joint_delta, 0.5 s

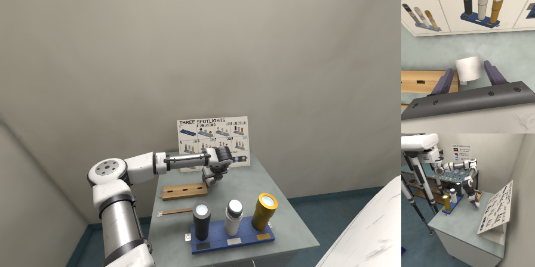R joints -13 96 93 117 -71 -87 -95, 633 -322 944, 38 -6 -92, -18 -98 -1, 72. Torso joints 670. Base. Camera 249 -44 1485, 75 -42 -51, -49 -87 0

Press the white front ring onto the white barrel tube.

R501489513500516506496460
